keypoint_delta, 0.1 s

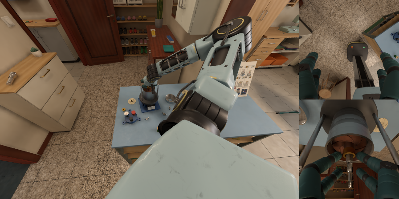R -8 485 548, -14 83 54, -97 0 -25, 26, tips 19 -21 131, 19 21 131, -19 22 131, -19 -21 131. L -424 137 -17, 0 100 0, 55 0 84, 112, tips 19 66 131, 19 -66 131, -19 -66 131, -19 66 131. Base. Head -57 50. Camera 697, 0 77 64, 100 0 0

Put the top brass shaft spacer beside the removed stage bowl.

R499501499494500499508500503t500506500i500495500m500495500r500505500 L500500500 B500500500
